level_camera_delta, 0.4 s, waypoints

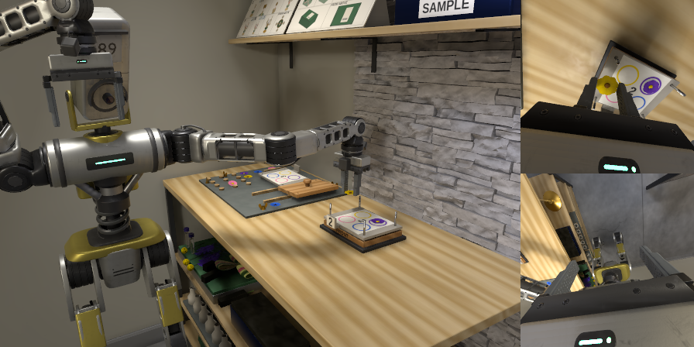R -344 120 816, 0 100 0, -89 0 -46, 110. L 277 455 1264, -1 100 0, 64 1 -77, 36. Base. Camera 571, -1 29 96, 100 4 0

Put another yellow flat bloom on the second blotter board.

R500500500 L533551463500495499498 B500500500
